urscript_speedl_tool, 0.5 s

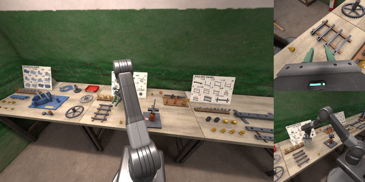R -218 639 625, -50 73 -47, -68 0 73, 40. Base. Head 7 38. Camera 736, 0 61 79, 100 0 0

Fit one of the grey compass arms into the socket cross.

speedl(in_tool([0.019, 0.147, 0.073, -0.72, -0.03, 0.78]), a=5)
rq_move(163)
set_base([0.000, 0.000, 0.000])
set_head([0.00, 0.00])
